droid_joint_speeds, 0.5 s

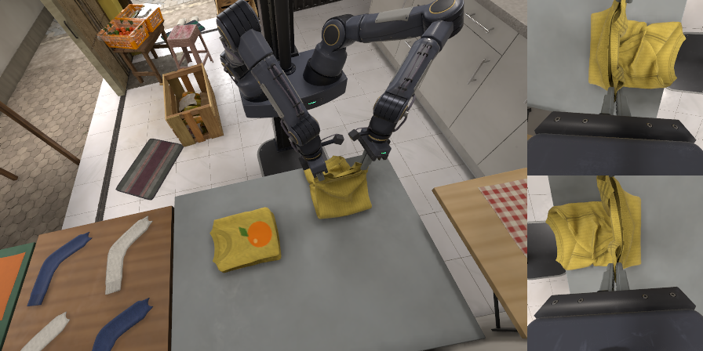R joints -22 50 -9 89 -6 34 -71, 545 -27 154, 17 21 -96, 99 0 17, 4. L joints 30 58 55 93 -69 57 -42, 545 127 155, 17 -21 -96, -98 0 -17, 4. Torso joints 572. Base. Camera 958 -206 911, -53 -1 -85, 20 97 -14

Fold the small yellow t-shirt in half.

[0.00, 0.00, 0.00, -0.01, 0.00, 0.00, 0.00, 0.98, 0.00, 0.00, 0.00, -0.01, 0.00, 0.00, 0.00, 0.99, 0.000, -0.081, 0.000, 0.000]
